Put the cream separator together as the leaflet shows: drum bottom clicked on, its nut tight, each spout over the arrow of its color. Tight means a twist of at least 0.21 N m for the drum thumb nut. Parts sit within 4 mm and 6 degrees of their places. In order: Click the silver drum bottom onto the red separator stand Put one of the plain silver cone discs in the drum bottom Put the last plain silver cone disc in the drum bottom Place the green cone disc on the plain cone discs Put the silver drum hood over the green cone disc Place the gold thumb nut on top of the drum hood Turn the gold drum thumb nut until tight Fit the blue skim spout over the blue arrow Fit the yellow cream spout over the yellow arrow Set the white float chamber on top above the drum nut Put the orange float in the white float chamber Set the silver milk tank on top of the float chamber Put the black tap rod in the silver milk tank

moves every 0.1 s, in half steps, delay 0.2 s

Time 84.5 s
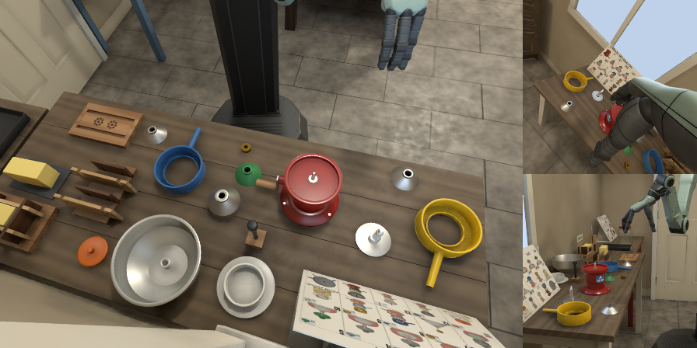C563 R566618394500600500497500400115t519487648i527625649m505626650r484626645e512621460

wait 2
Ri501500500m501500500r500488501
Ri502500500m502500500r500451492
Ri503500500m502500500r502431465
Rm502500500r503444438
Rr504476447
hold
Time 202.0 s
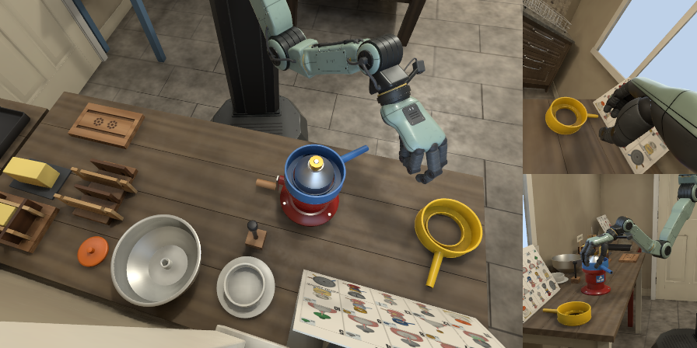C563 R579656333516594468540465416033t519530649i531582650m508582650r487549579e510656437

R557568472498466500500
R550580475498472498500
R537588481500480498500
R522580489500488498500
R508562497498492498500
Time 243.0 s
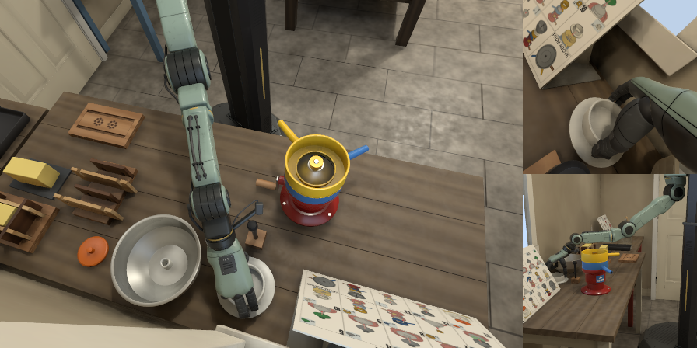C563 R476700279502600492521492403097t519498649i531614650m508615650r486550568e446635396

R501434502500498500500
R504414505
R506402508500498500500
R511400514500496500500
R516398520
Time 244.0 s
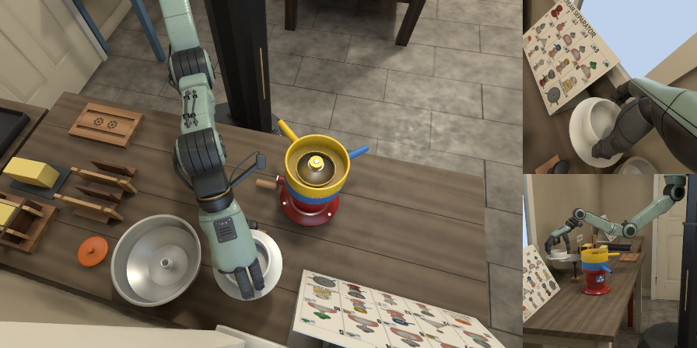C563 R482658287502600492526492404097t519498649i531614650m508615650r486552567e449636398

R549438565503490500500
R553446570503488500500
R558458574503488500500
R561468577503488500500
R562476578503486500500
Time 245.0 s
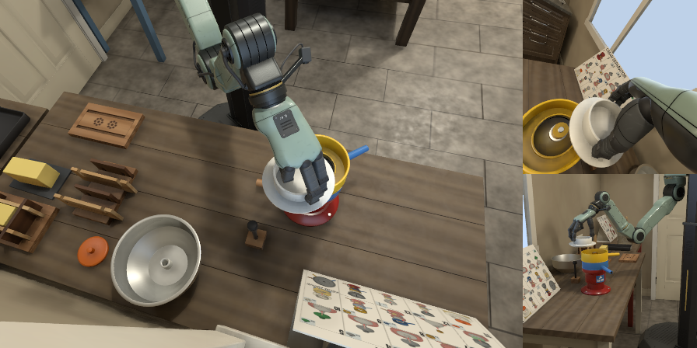C563 R511636326504600492545491411097t519499649i531614650m508615650r486552567e464642408

R539514549
R522516528502498499500
R509510511502498499500
hold
R500498500
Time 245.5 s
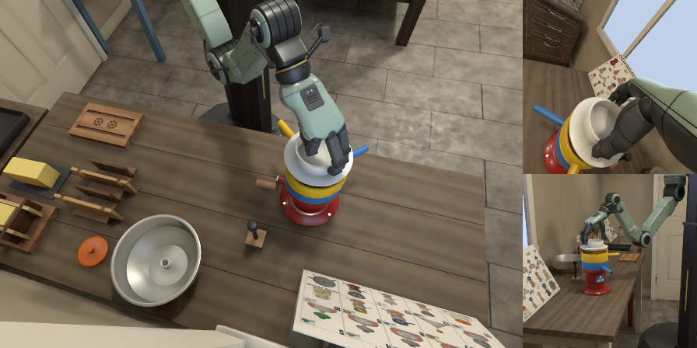C563 R522639340504600493549492413097t519498649i531614650m508615650r486552567e470647417

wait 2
R498500501
R500506503
R500512503501500502500
R500516503
R500518503t502523501
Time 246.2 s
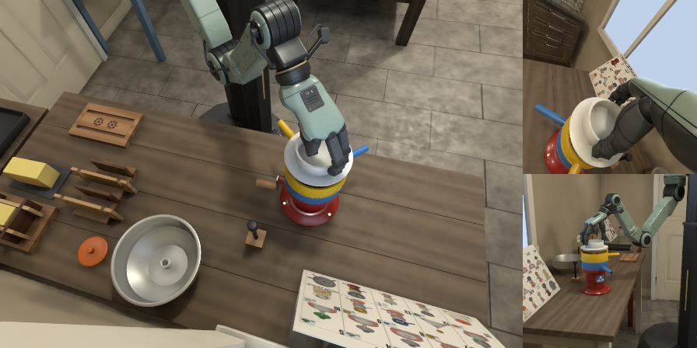C563 R522640340504600493549492413097t519499649i531614650m508615650r486552567e469648417

R500518500
R500514500
R498508501
hold
hold
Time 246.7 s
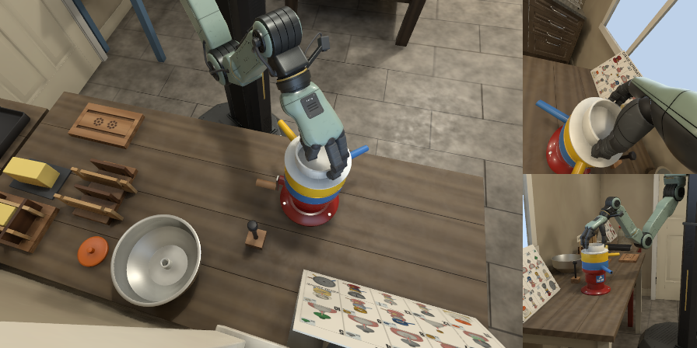C563 R522645340503600494549493413097t520498649i531614650m508614650r486552567e468650419

R500500500t500517501i499491501m501491500
Rt500506500i500497500m500497500
Rt500499500i500501500m500501500
hold
Ri500501500m500501500
Rt500500501i500501500m500501500
Rt500498500i500503500m500503500
Rt500494499i500507500m500507500r500498503
Rt500492498i499505500m500509500r500497507
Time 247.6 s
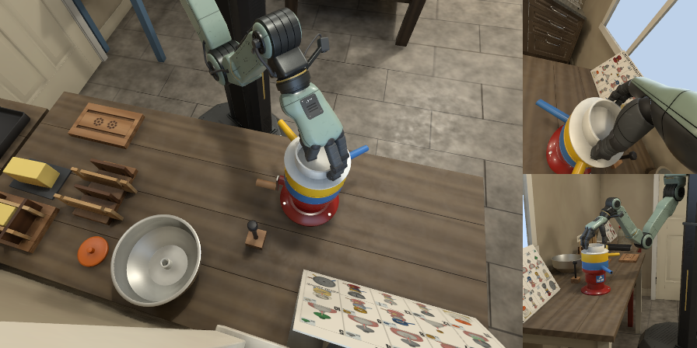C563 R522645340504600494549493413102t520495649i531616650m508617650r486552567e468651419

Ri499504500r500497508
Ri500503499r500499507
Rr500500505
Rr500500503
hold
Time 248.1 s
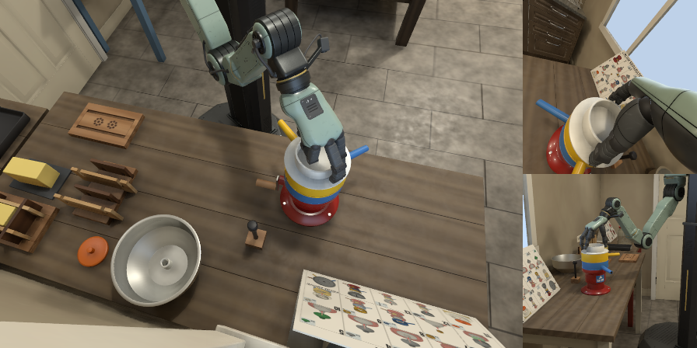C563 R522645340503600494549493413115t520487647i531622650m508626650r487549577e468650419

hold
Rr500500501
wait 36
R500496500
R500482500
R500468500
R500462500
R498464501
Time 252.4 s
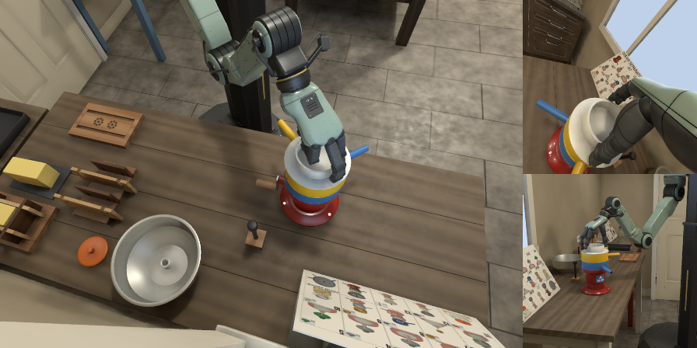C563 R522643340503600494549493413115t520487647i531621650m508626650r487549580e469650419

R500478500
R500494500i500504499
hold
hold
hold
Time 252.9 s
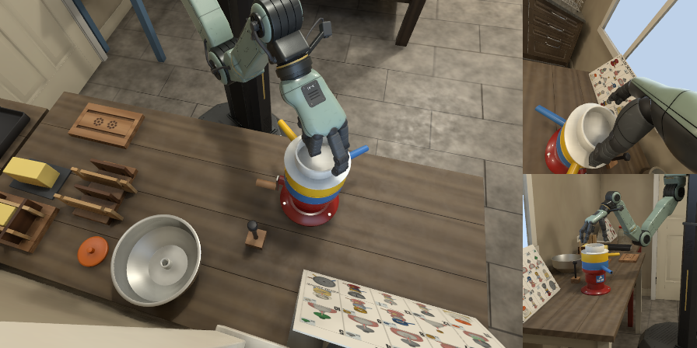C563 R522636340503600494549493413115t520487647i531622650m508626650r487549580e471646416

hold
R489486499t500507502i500496501m501498500
R475474494t500510502i500493501m501495500
R447478488500502500500t500512501i500491500m500491500
R419490482501504502500t500511500i500491500m500490500
R400502477501504502500t499509500i500491500m500490500
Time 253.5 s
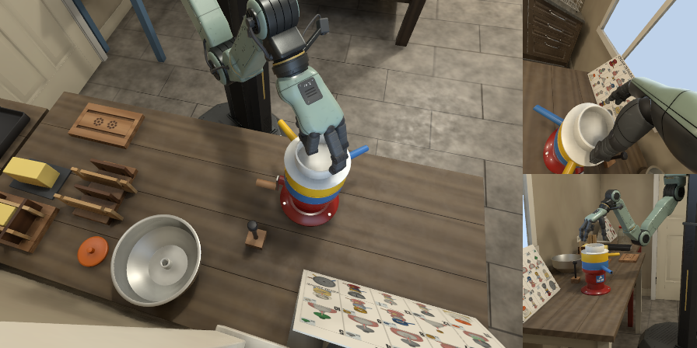C563 R520634340503600493549493413110t520493649i531620650m508624650r487549580e470645414

R395508476501504502500t499509500i500490500m500490500
R397514477503504500500t500510500i500489500m500489500
R399514478503506500500t500510500i500490500m500489500
R397514477501506502500t500509500i500490500m500489500
R396514475501506502500t500509500i500490500m500490500
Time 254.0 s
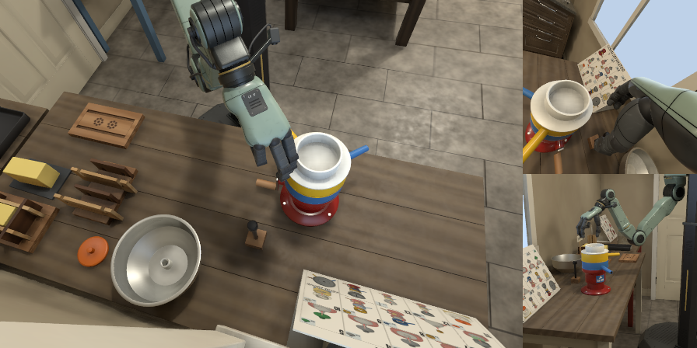C563 R494634334503600494546494411076t519510649i531604650m508607650r487549580e456648410

R396516475501506502500t500509500i500489500m500490500
R397514477501506502500t500508500i500494500m500490500
R397514477503508500500t500503500i500494500m500495500
R397516477503508500500t500503500i500496500m500495500
R397516477501506502500t500502499i500498499m500498499
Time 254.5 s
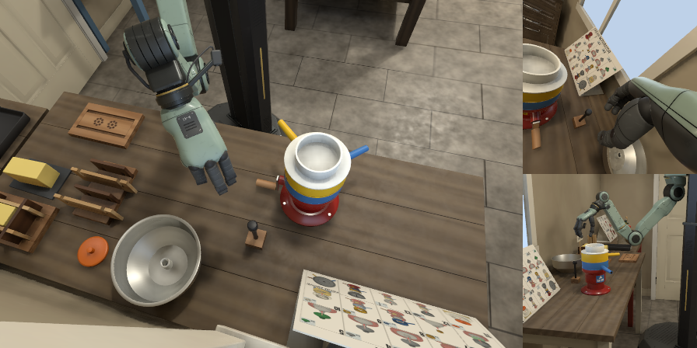C563 R465638327502600495541495409046t519524649i531588650m508589650r487549580e440650408

R397518477501506502500t501510498i500495499m500494499r500500498
R397520477501508502500t500502500i500499500m500498500r500499500
R397522477501508502500t500505500i500497500m500498500r500500499
R399524478501508502500t500497501i500502501m500501501r500500501
R400526477501506502500i500502500
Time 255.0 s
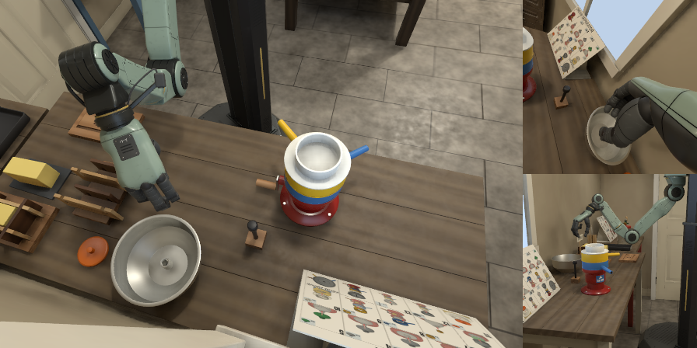C563 R436643321501600497534497406032t520531648i531582650m508582649r487548579e425650407

R400530477501506502500m500501500
R401532479501506502500
R404534479501506502500
R404538479498506501500
R406546478498506501500
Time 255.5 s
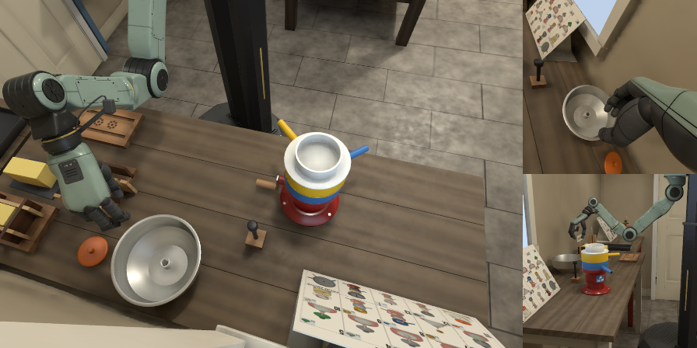C563 R408651315501600500529500404036t520529649i531584650m508584650r487548580e411648408

R409550478501506502500
R413556480501506502500
R419564482
R429576485498504501500
R438582486
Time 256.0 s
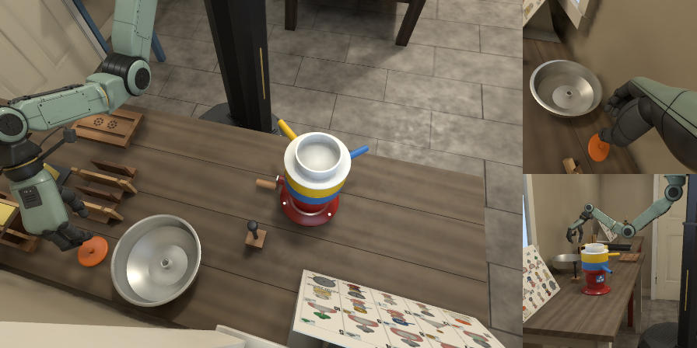C563 R382664309501600501524501403036t520529649i531584650m508584650r487548580e400644408

R453588489
R468586492498502501500
R483570495
R496548498
R502524499
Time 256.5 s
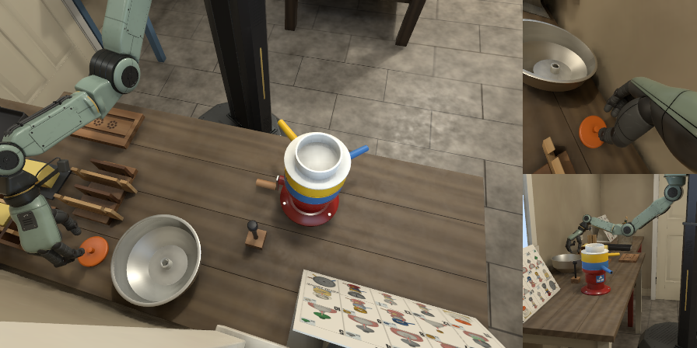C563 R367687306501600502522502402036t520529649i531584650m508584650r487548580e394642409

hold
hold
hold
R503510500500500503500
R503522500
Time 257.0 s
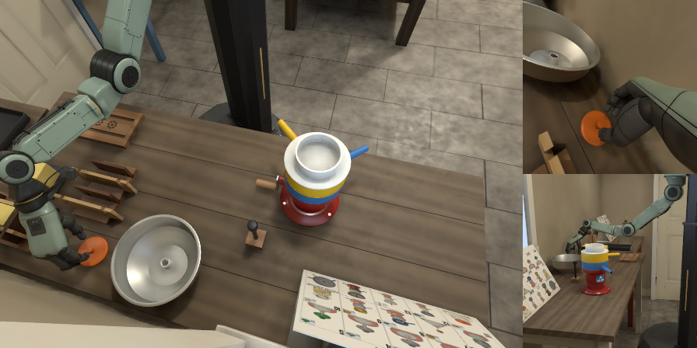C563 R366693305500600501521501402036t520529649i531584650m508584650r487548580e394643409

R502528499
R499528498
R500528500
R501524502
R501514502
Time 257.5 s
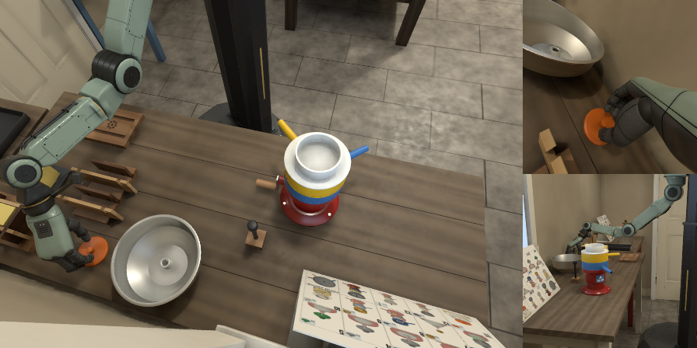C563 R366699305499600501521501402036t520529649i531584650m508584650r487548580e394643410

hold
hold
Rt500503500i500499500m500499500
Rt500506500i500496500m500495500
Rt500506500
Rt500505500i500496500m500495500
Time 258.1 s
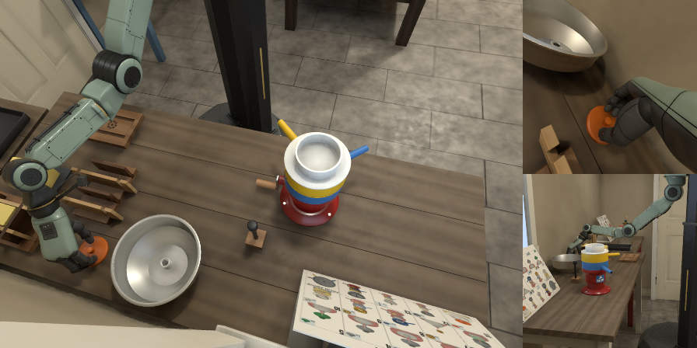C563 R366703305499600501521501402034t520530649i531583650m508583650r487548580e394644410

Rt500504500i500496500m500495500
Rt500504500i500496500m500495500
Rt500505500i500496500m500495500
Rt499505500i500496500m500495500
Rt499505500i500496500m500495500
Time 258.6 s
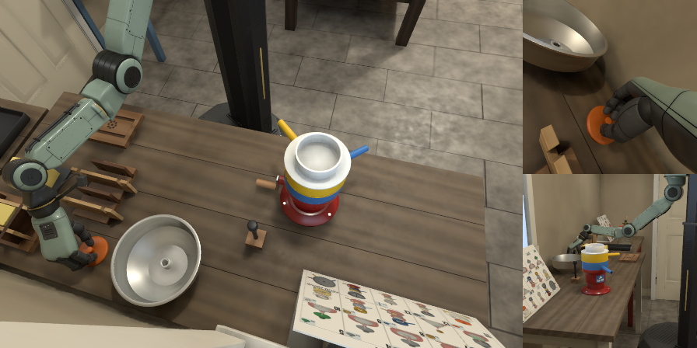C563 R366703305499600501521501402018t520538649i531576650m508574650r487548580e395644410

Rt500505500i500495500m500495500
Rt500500499i500495500m500500499
Rt500500499i500495500m500501499
Ri500495500
Ri500499500
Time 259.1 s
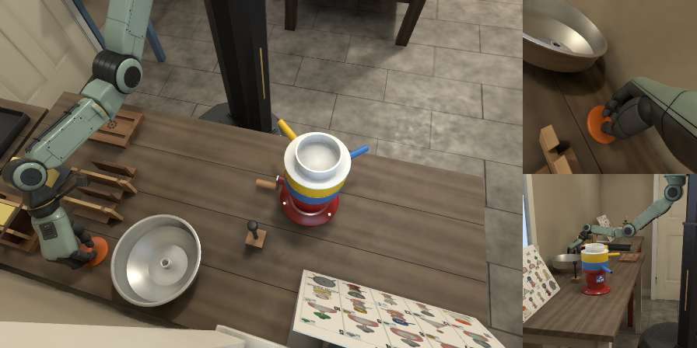C563 R366702305499600501521501402010t520541649i531569650m508571650r487548580e394644410

Rt501505498i499499499m500498499r500500499
Rt501507498r500500496
Rm500497499
Rt500506499i500497499r500500496
Rt500507499i500496499m500496499r500500497
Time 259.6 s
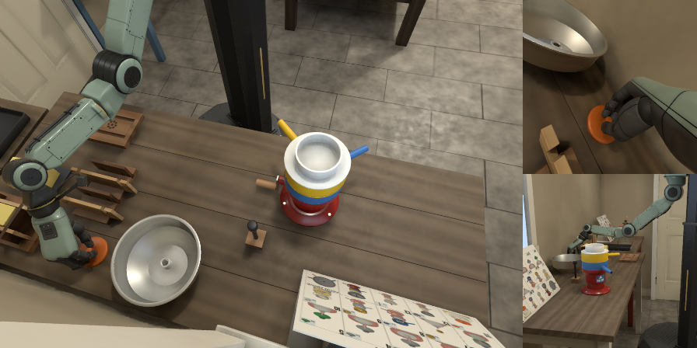C563 R366703305499600501521501402008t520543648i530568650m508571649r487548577e394644410

Rr500500497
Ri499496499r500501497
Rr500501497
hold
Rr500501497
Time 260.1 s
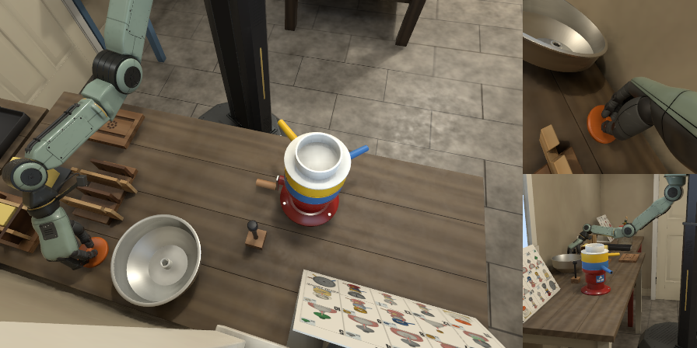C563 R366703305499600501521501402007t520543649i531567650m509571650r487549572e394644410

R500496500
R500482500
R500462500t501507498r500502498
R506436501
R512414503
